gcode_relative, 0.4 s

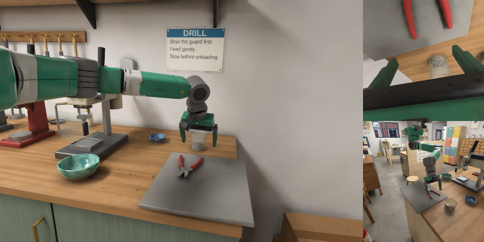R 641 -190 951, 37 -3 -93, 8 100 0, 110. Camera -121 -289 1239, 94 21 -26, 22 -97 3

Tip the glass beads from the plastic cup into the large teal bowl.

G91 G1 X46.3 Y6.3 Z4.5 A-0.8 B-13.4 C7.4 S110.0
